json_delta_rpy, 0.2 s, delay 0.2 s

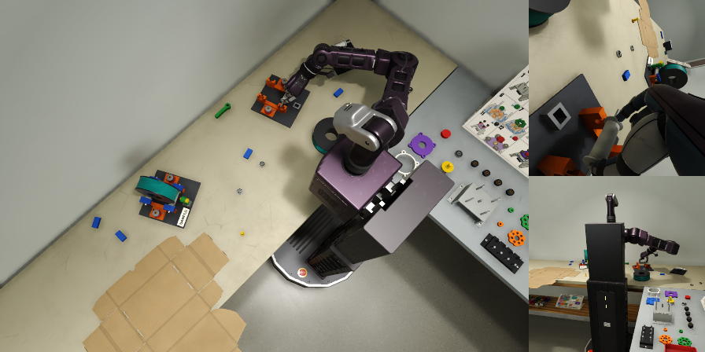R 435 -193 83, 42 14 -90, -32 95 0, 35, tips 12 7 105, 12 71 105, 5 38 53, -9 36 47, -18 35 42. Base. Camera -3 358 1305, 21 -20 -96, -70 -71 -1

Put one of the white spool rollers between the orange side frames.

{"arm": {"position": {"x": -0.6, "y": -0.8, "z": -3.7}, "grip": 0.25}}
